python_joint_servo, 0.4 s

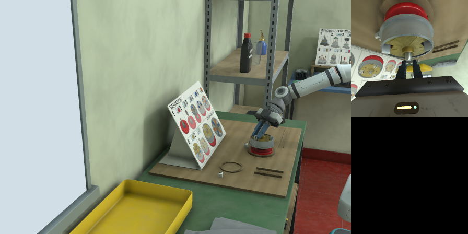R joints -20 7 109 57 43 94, 528 310 105, 26 71 -66, -94 34 0, 16. Torso joints 239. Base. Camera -25 1949 799, 48 -81 -34, -86 -51 0
arm.servo_j([-0.356, 0.128, 1.899, 0.989, 0.754, 1.646])
arm.gripper.move(0.016)
torso.move(0.239)
base.move(0.000, 0.000, 0.000)

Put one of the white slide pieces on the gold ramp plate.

arm.servo_j([-0.355, 0.133, 1.907, 1.001, 0.747, 1.630])
arm.gripper.move(0.010)
